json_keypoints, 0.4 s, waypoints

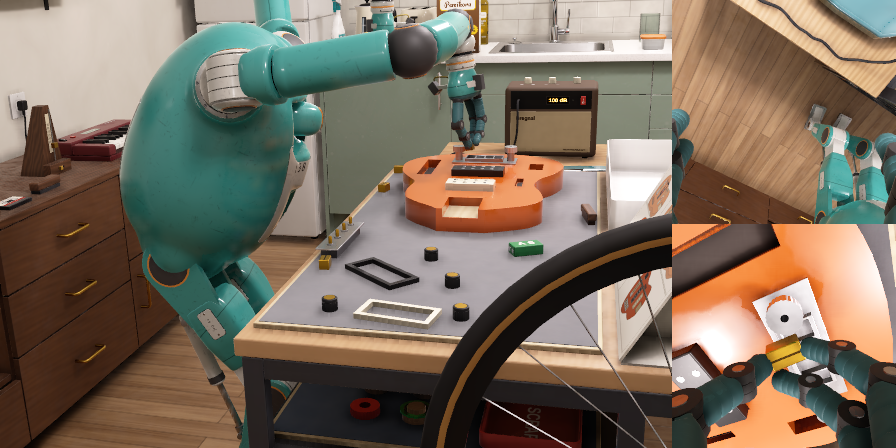R 502 12 960, 14 -7 -99, 49 87 1, 8, tips 0 -16 145, 12 19 147, -12 -2 143. L 289 452 1055, 0 0 -100, 34 -94 0, 126, tips 0 75 145, 12 -74 147, -12 -74 147. Base. Camera 468 -1771 1324, -14 95 -29, 99 13 -4
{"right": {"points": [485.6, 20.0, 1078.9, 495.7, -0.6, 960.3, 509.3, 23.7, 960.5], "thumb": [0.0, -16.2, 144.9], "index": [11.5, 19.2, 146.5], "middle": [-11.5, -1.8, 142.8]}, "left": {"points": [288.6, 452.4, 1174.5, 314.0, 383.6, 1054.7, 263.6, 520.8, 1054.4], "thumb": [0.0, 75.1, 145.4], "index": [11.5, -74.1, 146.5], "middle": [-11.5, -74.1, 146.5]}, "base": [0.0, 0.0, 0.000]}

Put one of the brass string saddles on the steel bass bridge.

{"right": {"points": [485.9, 23.3, 1074.7, 497.9, 6.2, 956.1, 507.8, 23.8, 956.3], "thumb": [0.0, -6.4, 142.1], "index": [11.5, 4.7, 141.6], "middle": [-11.5, -2.8, 142.8]}, "left": {"points": [288.6, 452.5, 1174.7, 314.0, 383.6, 1054.9, 263.8, 520.9, 1054.5]}, "base": [0.0, -0.1, 0.000]}
